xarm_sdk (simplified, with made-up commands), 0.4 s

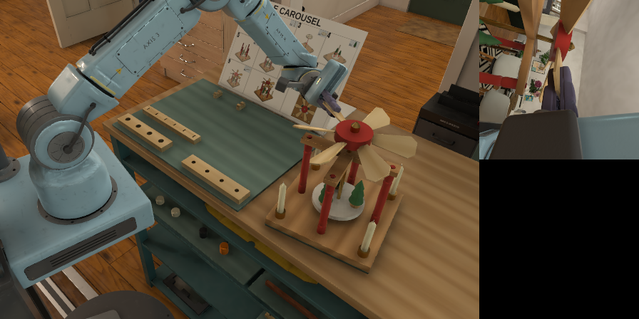R 563 -245 227, -35 -94 1, 47 -17 86, 2. Base. Camera -30 -710 710, 45 61 -65, 81 -59 1
arm.set_servo_cartesian([563.0, -245.3, 227.2, 89.6, 30.2, -20.8])
arm.set_gripper_position(19)
base.move(0.0, 0.0, 0.0)

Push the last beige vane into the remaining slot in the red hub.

arm.set_servo_cartesian([544.6, -240.3, 223.8, 87.4, 29.8, -10.5])
arm.set_gripper_position(0)
